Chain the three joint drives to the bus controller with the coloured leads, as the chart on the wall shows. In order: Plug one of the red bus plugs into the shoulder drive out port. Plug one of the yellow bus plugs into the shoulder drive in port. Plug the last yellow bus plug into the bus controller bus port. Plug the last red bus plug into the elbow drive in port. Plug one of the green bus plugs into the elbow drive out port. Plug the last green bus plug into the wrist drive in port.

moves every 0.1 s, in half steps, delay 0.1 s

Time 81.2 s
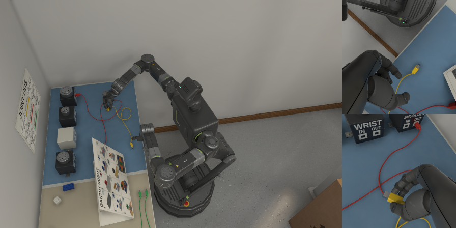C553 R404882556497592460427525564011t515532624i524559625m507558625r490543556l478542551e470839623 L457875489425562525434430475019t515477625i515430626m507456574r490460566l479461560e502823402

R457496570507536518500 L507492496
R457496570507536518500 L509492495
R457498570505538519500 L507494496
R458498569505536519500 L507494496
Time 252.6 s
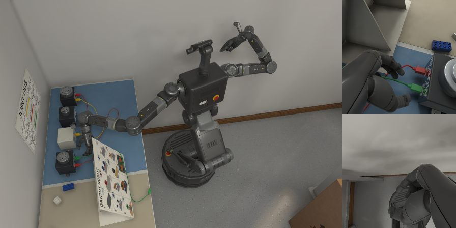C553 R602832652428554456497561580018t515524624i515570626m506543574r490540566l479539560e685849632 L373889476450582472430480568038t515480624i524427625m506427626r490459566l478461560e455845494

hold
L498498501
hold
R501500504497504500500 L497494515501504502500
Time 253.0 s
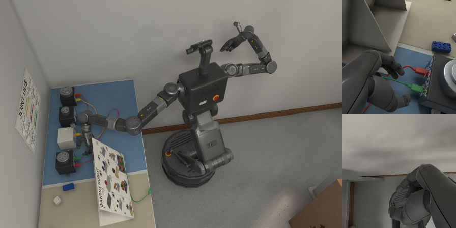C553 R602831652428554456497561580018t515524624i515570626m506543574r490540566l479539560e685849632 L373888476450582472429480568038t515480624i524427625m506427626r490459566l478461560e455844494

R499498506491510502500 L494492539504512502500
R499498508487518503500 L490486569508522501500
R498496510480526504500 L483482592510530499500
R499496511477530504500 L479478606511534501500e491500508
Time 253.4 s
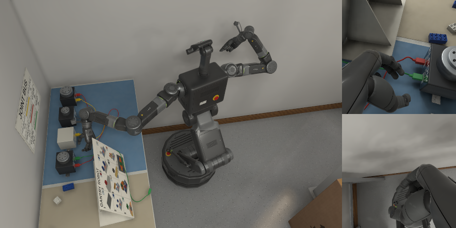C553 R601831653424551459503565576018t515524624i515570626m506543574r490540566l479539560e686848632 L371887485447582481437477574038t515480624i524427625m506427626r490459566l478461560e455844494

R499496511475532505500 L479480612511534501500e489508512
R499496511477532506500 L477478613514534501500
R499496511477532506500 L477478613514536501500
R500498513477530504500 L479478612514536501500
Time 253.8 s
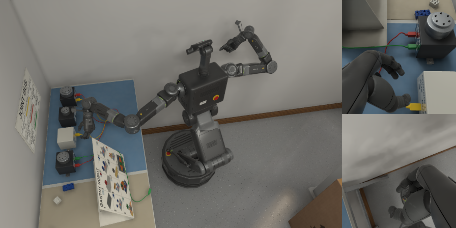C553 R600830655414542469515577562018t515524624i515570626m506543574r490540566l479539560e686848631 L367883507444583500455470584038t515480624i524427625m506427626r490459566l478461560e452844496

R500500513477530504500 L479480612513536500500e480496522
R502500512475532505500 L484478612511536501500e480498522
R502498512475532505500 L493476613511538501500e483500520
R503498513475532505500 L509472610511538501500e489498512
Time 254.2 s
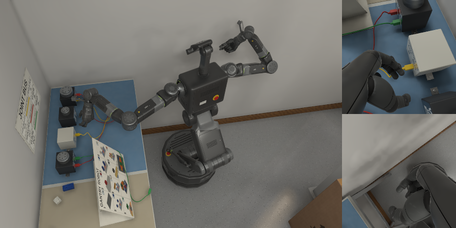C553 R600829657408535482524586544018t515524624i515570626m506543574r490540566l479539560e686847630 L363879530446582521478462590038t515480624i524427625m506427626r490459566l478461560e448843501

R503500513477532504500 L520470608510538502500e492498509
R505500512478532505500 L527468608510540502500e492498509
R505502512478530505500 L527468608510540502500e489500515
R505502512475530505500 L529468606508540501500
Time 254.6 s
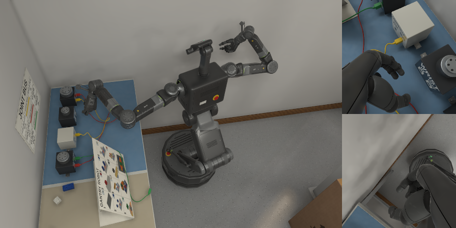C553 R601829660405530498529593524018t515524624i515570626m506543574r490540566l479539560e686847630 L368873552454579540502456590038t515480624i524427625m506427626r490459566l478461560e446842504

R505502512475532505500 L529468606507538502500
R505500512475532505500 L530468608510538502500
R503502510478532505500 L531470609510540502500
R505502509478532505500e498502501 L539470603507540502500
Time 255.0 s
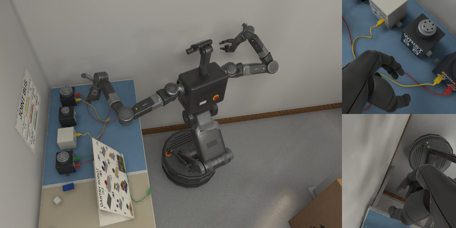C553 R602830662405528514528596502018t515524624i515570626m506543574r490540566l479539560e687846629 L374867573465576556526451583038t515480624i524427625m506427626r490459566l478461560e442841508

R505504509475532505500 L548468595505540503500
R506504510475530505500 L557468588505540503500
R508502509475530505500 L566470583505542503500
R508504506477532504500 L573472578505542503500
